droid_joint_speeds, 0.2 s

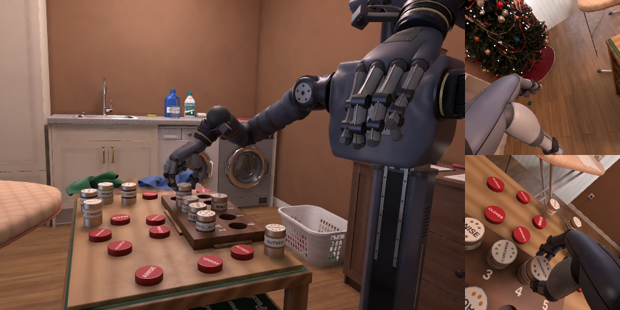R joints -2 60 0 129 36 -81 50, 449 -369 93, 2 1 -100, 96 -29 1, 36, tips 14 20 124, 24 71 125, 5 71 126, -10 43 56, -22 42 51. L joints 87 53 -62 112 66 -93 53, 545 225 302, 0 0 -100, -100 0 0, 96, tips 15 12 123, 21 -106 124, 4 -106 125, -13 -107 122, -28 -104 102. Torso joints 632. Base. Camera 956 428 334, -64 -75 -16, -76 65 4

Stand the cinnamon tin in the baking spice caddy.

[-0.11, -0.06, -0.05, -0.05, -0.14, 0.13, 0.00, 0.78, 0.000, 0.000, 0.000, 0.000, 0.000, 0.000, 0.000, 0.000, 0.000, 0.000, 0.000, 0.000, 0.000, 0.000, 0.000, 0.00, 0.00, 0.00, 0.01, 0.00, 0.00, 0.00, 0.00, 0.000, 0.000, 0.000, 0.000, 0.000, 0.000, 0.000, 0.000, 0.000, 0.000, 0.000, 0.000, 0.000, 0.000, 0.000, 0.000, 0.000, 0.000, 0.00]
